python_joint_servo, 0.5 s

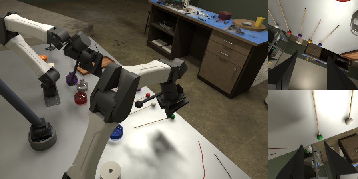R joints 24 30 74 50 97 26, 493 -109 89, 43 6 -90, 4 100 9, 52. L joints 36 -40 140 38 121 44, 286 212 128, 77 8 -64, -26 95 -19, 75. Camera 76 -588 659, 38 71 -60, 90 -42 7
right.servo_j([0.419, 0.530, 1.298, 0.879, 1.691, 0.450])
right.gripper.move(0.052)
left.servo_j([0.627, -0.704, 2.443, 0.671, 2.112, 0.769])
left.gripper.move(0.075)

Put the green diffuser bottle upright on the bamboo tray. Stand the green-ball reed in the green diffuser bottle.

right.servo_j([0.464, 0.750, 0.985, 1.089, 1.737, 0.550])
right.gripper.move(0.049)
left.servo_j([1.184, -0.427, 2.347, 0.781, 2.300, 1.039])
